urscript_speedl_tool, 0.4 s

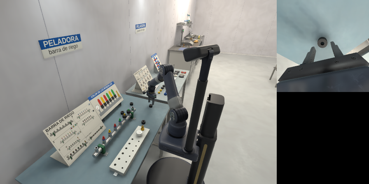R 130 871 1388, 0 100 0, -57 0 82, 54. Base. Camera 925, 0 47 88, 100 1 0

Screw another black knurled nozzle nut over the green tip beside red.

speedl(in_tool([0.000, -0.001, 0.011, -0.01, 0.00, -0.01]), a=5)
rq_move(130)
set_base([0.000, 0.000, 0.000])
